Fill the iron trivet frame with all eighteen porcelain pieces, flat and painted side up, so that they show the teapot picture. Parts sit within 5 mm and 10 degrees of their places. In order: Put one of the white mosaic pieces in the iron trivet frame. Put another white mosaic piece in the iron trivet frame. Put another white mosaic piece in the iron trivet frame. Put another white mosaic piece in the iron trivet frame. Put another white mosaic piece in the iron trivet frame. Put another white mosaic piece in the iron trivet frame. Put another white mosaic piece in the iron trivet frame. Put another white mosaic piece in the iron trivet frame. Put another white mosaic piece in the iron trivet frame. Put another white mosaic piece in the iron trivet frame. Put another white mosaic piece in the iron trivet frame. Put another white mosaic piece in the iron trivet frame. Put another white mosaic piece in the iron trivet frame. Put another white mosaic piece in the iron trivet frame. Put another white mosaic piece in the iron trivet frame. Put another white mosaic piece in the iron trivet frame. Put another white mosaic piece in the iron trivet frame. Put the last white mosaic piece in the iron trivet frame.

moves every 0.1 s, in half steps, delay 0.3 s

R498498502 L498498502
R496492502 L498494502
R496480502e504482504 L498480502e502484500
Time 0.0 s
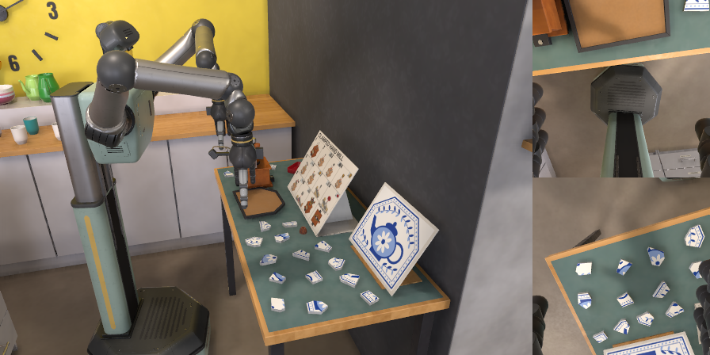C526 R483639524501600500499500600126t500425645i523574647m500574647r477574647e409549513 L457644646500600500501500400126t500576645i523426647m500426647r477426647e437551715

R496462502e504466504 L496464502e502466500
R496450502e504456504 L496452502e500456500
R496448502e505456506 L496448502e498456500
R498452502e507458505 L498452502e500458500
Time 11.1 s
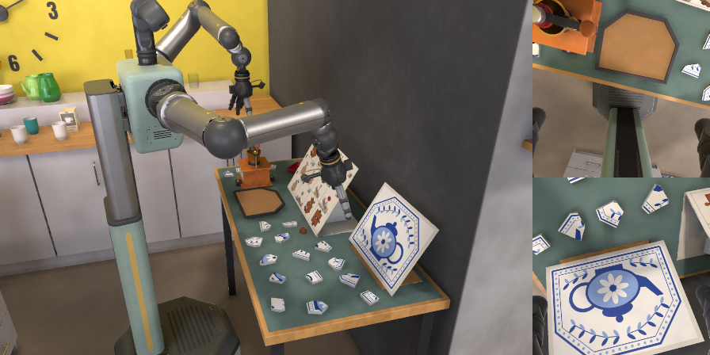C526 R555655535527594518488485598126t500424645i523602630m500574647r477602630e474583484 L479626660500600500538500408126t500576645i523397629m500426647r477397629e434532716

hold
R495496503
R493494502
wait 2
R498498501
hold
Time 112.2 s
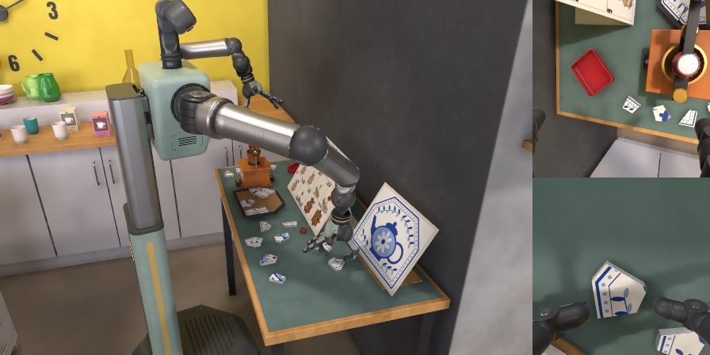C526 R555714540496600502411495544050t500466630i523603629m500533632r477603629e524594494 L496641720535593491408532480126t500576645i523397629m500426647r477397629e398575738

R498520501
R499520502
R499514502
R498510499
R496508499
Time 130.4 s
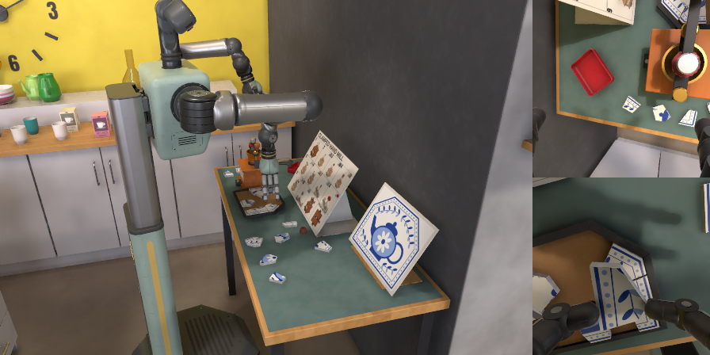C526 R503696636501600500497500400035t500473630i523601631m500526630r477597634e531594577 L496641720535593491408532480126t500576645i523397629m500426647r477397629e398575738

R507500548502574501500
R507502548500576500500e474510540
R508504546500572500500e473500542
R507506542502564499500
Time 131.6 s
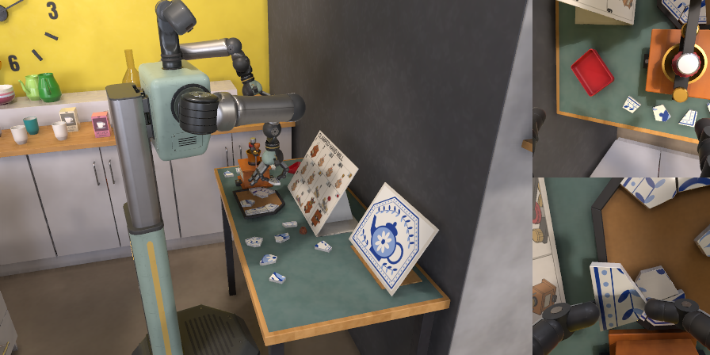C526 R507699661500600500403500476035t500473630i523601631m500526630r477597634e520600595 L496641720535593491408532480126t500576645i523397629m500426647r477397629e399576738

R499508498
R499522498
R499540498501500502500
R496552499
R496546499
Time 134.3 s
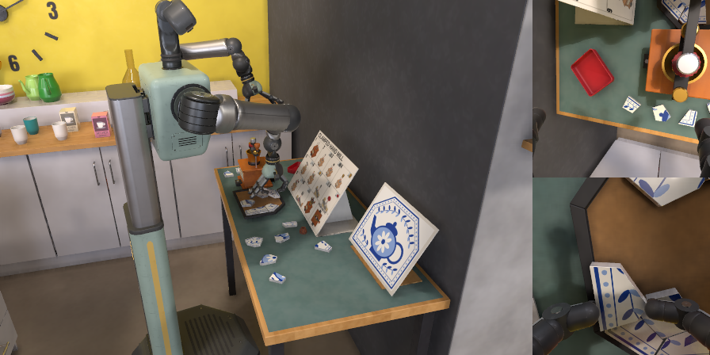C526 R506715661499600501403499476035t500473630i523601631m500526630r477597634e516609596 L496641720535593491408532480126t500576645i523397629m500426647r477397629e399576738

R500502500
hold
R500498500
hold
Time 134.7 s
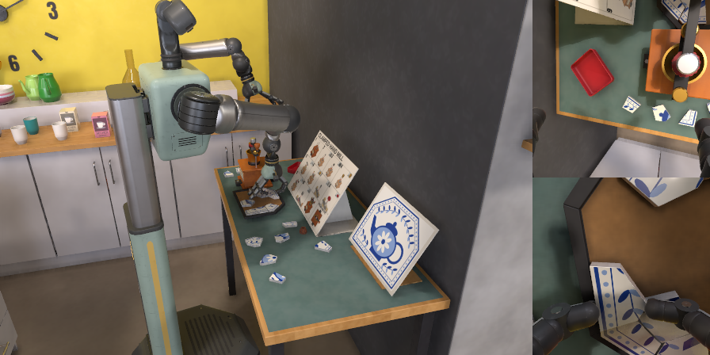C526 R506716661499600501403499476035t500473630i523601631m500526630r477597634e516610596 L496641720535593491408532480126t500576645i523397629m500426647r477397629e399576738

R499498498
Rt500513493m500479490r500504496
Rt500505498i500501499m500492497r500502499
Rt500499500i500501500m500500501r500501500
Rm500501500
Rt500498500i500501499
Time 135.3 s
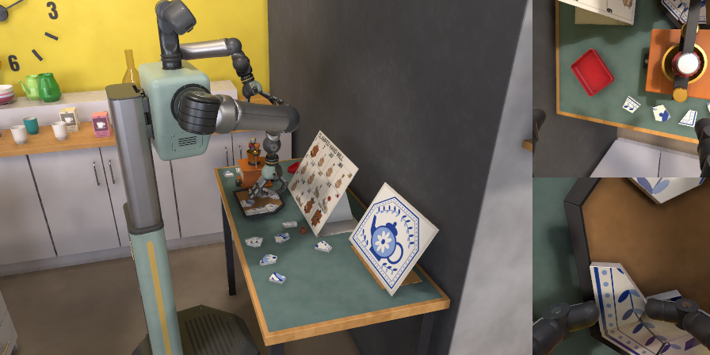C526 R506716661499600501403499476035t500473630i523601631m500526631r477597634e516610596 L496641720535593491408532480126t500576645i523397629m500426647r477397629e399576738

Rt500497500i500501500m500502500
Rt500497500i500501499m500502500r500503497
Ri500501499r500505496
Rr500504497
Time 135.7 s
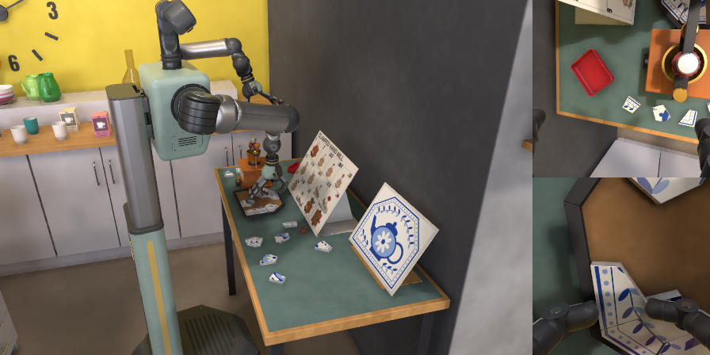C526 R506716661499600501403499476036t500473630i523601631m500526631r477597634e516610596 L496641720535593491408532480126t500576645i523397629m500426647r477397629e399576738

Ri500503497
Rt500499500r500504496
hold
Ri500504496
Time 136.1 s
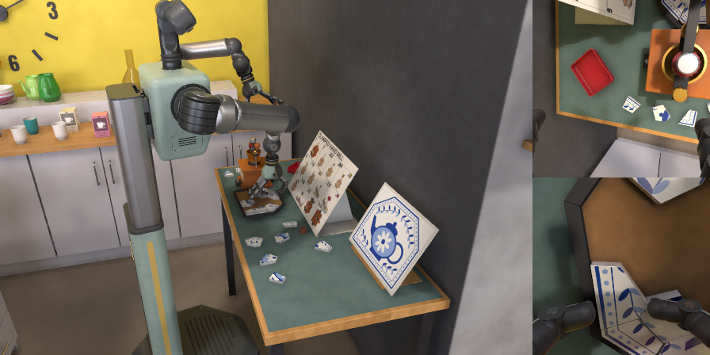C526 R506716661499600501403499476040t500470630i523600632m500528631r477599633e516610596 L496641720535593491408532480126t500576645i523397629m500426647r477397629e399576738

hold
hold
R500486494
R503470488500502500500
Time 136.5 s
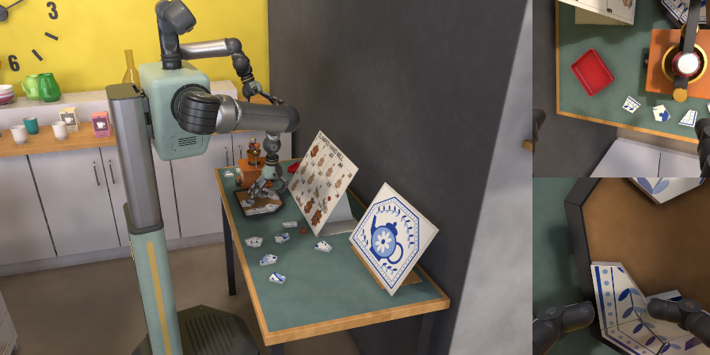C526 R506716661499600501403499476041t500470630i523600632m500528631r477602629e516610596 L496641720535593491408532480126t500576645i523397629m500426647r477397629e399576738

R514450467500506500500
R523438442498510501500
R535434414499516502500e560456424
R544438398500520500500e560448407
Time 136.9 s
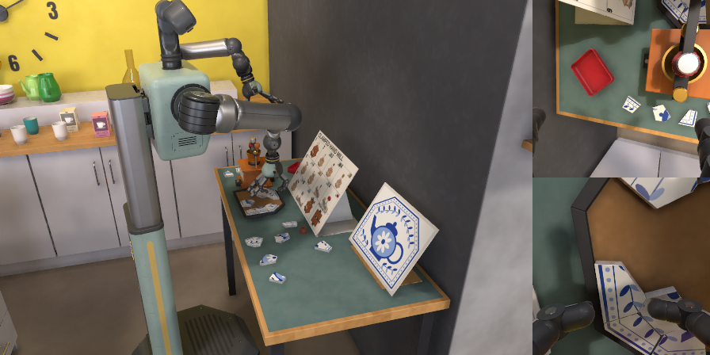C526 R507712660499600501403499477041t500470630i523600632m500528631r477602629e517608595 L496641720535593491408532480126t500576645i523397629m500426647r477397629e399576738

R547442389498520499500e552440405
R548442385498520501500e545448396
R548442385498522501500e535440392
R547444389498522501500e524434396
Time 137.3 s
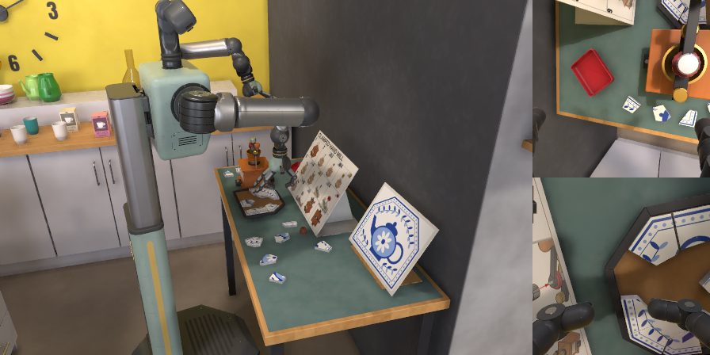C526 R515698641499600501401499489041t500470630i523600632m500528631r477602629e530599579 L496640720535593491408532480126t500576645i523397629m500426647r477397629e399575738

R547442387498522501500e516442388
R547440387500520500500e506464377
R547442389502520501500e495478374 Le506496500
R548444385504522501500
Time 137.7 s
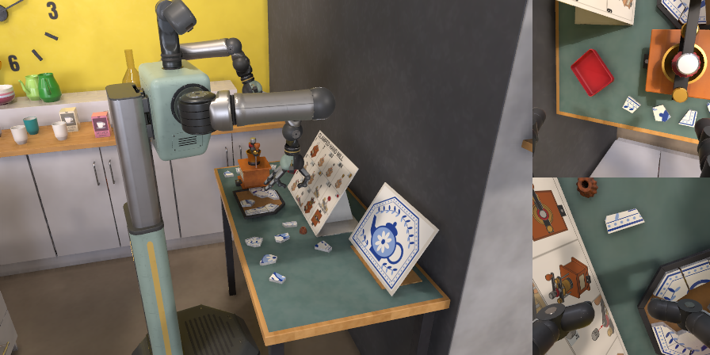C526 R525686617499600500400499506041t500470630i523600632m500528631r477602629e538586555 L496641720535593491408532480126t500576645i523397629m500426647r477397629e398575738

R547442387508520500500
R547438389513520498500
R545442386516522496500
R545444388519522493500
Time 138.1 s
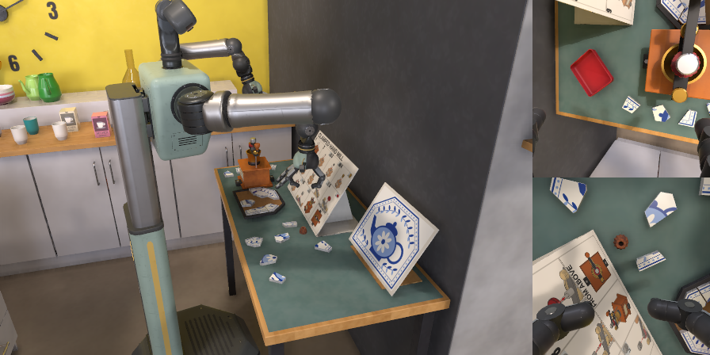C526 R536673593499600503402498521041t500470630i523600632m500528631r477602629e537579526 L496641720535593491408532480126t500576645i523397629m500426647r477397629e398575738

R543444387522520490500
R545442388522520488500
R545442388523522484500
R544444390522522481500
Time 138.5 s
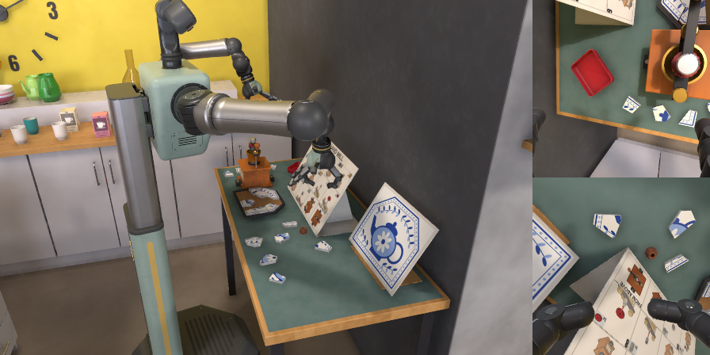C526 R547661569505598517407498536041t500470630i523600632m500528631r477602629e523577492 L496641720535593491408532480126t500576645i523397629m500426647r477397629e398575738

R542444391516522482500
R544442392509524482500
R540450405504522485500
R533458420502518486500
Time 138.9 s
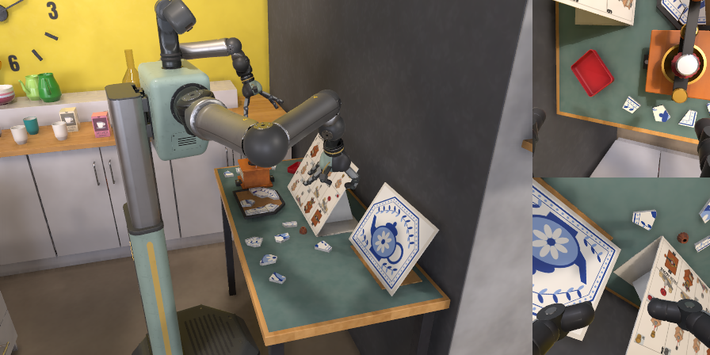C526 R557648544520593531414502551041t500470630i523600632m500528631r477602629e498582468 L496640719535593491408532480126t500576645i523397629m500426647r477397629e398575738

R522470444501512490500e477514491
R512480464500508494500e488512499
R504490485
hold
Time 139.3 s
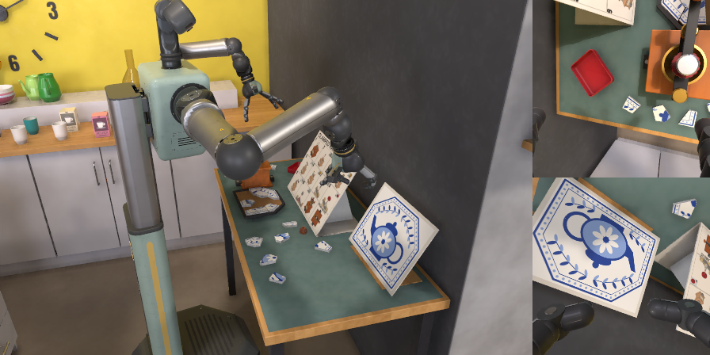C526 R565638525535588531423509563041t500470630i523600632m500528631r477602629e483586461 L496641719535593491408532480126t500576645i523397629m500426647r477397629e399575738

hold
hold
R498498499
hold
